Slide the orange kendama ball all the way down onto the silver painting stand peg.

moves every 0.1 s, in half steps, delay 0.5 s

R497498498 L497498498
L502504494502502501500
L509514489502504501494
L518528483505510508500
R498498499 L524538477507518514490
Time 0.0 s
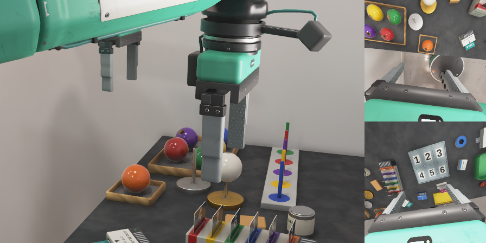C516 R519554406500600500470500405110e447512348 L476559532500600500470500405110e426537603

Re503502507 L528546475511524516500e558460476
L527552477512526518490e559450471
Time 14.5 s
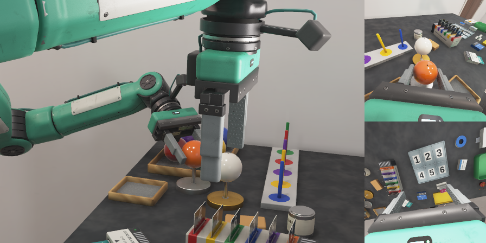C516 R519554406500600500470500405110e447512348 L517599537547549427416501446059e403603582

L496498500500502500525
hold
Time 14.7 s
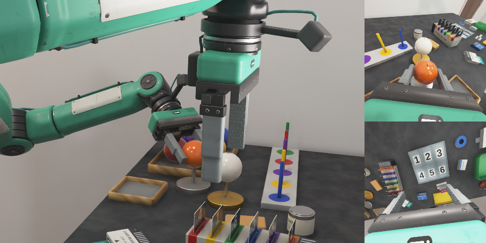C516 R520554406500600500470500405110e447512348 L517599537547550427416500446059e403602583

L498498499
hold
L496494502
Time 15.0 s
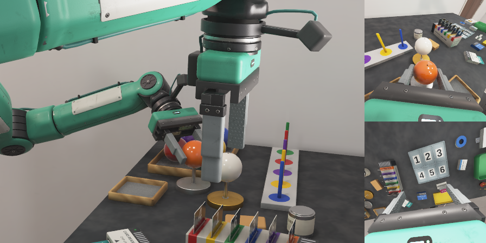C516 R519554406500600500470500405110e447512348 L517599537547550427416500446059e403602583

L490486512
L482472524
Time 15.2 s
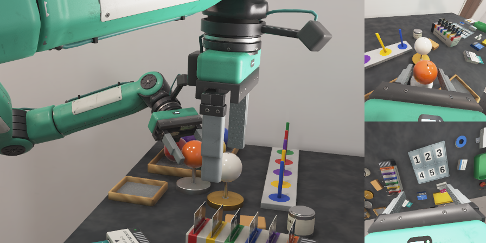C516 R520554406500600500470500405110e447512348 L517599537546550427415500447078e403602583

L473452535
L470434540500500500526
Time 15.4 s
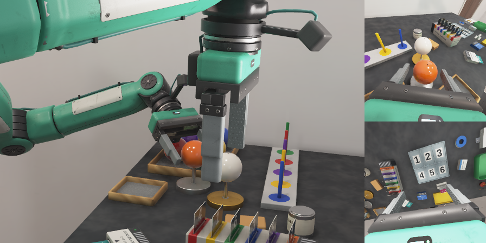C516 R520554406500600500470500405110e447512348 L517599537546550427415500447084e403602583

L473424538
L479426529
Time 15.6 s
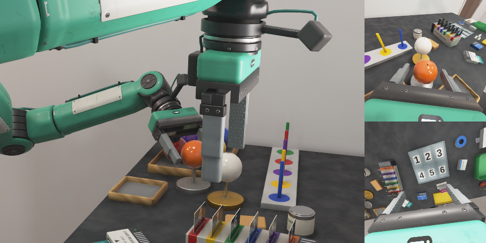C516 R520554406500600500470500405110e447512348 L517598538546550427415500447084e403602583

L485442519
L491462511
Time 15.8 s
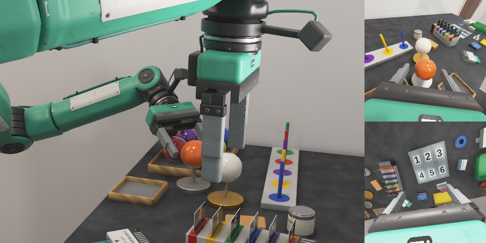C516 R520554406500600500470500405110e447512348 L514595541546550427415500447084e402602584

L495480504
hold
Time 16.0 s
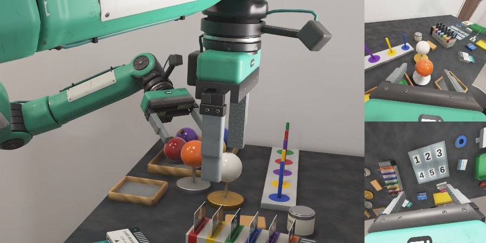C516 R519554406500600500470500405110e447512348 L511587546546550427415500447107e401600585

hold
hold
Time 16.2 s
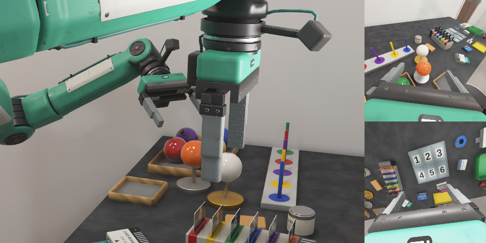C516 R519554406500600500470500405110e447512348 L509580549546550427416500447110e401597587

hold
hold
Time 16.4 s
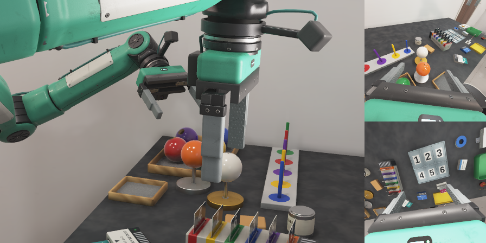C516 R520554406500600500470500405110e447512348 L509577550546550427415500447110e402596588

hold
hold
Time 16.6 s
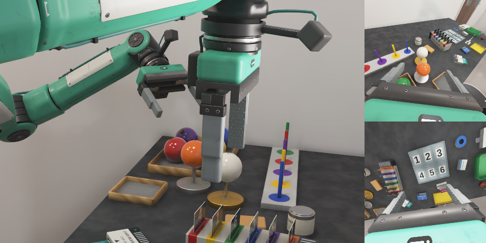C516 R520554406500600500470500405110e447512348 L509576550546550427415500447110e402595588

hold
hold
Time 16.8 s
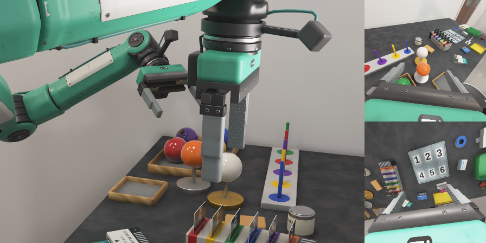C516 R520554406500600500470500405110e447512348 L509576550546550427415500447110e402595588

hold
hold
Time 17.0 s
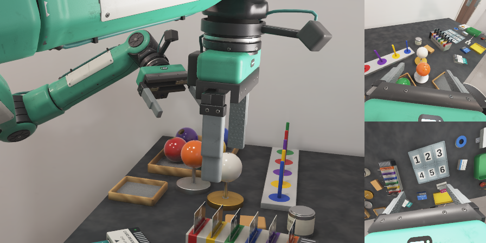C516 R520554406500600500470500405110e447512348 L509576550546550427415500447110e402595588

hold
hold
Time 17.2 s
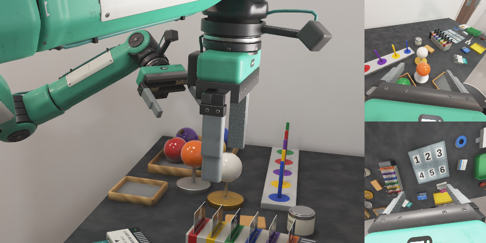C516 R520554406500600500470500405110e447512348 L509576550546550427415500447110e402595588

done
